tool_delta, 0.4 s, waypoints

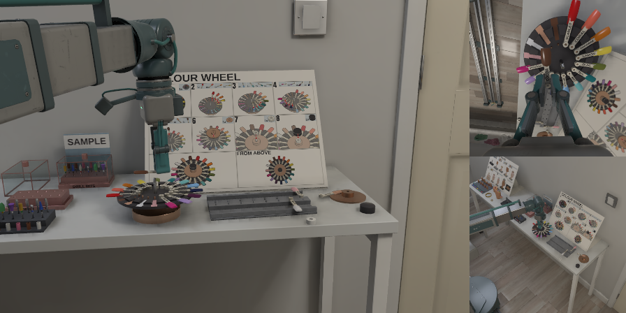R -141 213 772, 3 100 1, -34 0 94, 9. Base. Camera 323, 0 25 97, 100 1 0

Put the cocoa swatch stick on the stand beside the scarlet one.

R554519532499502478497 B500500500
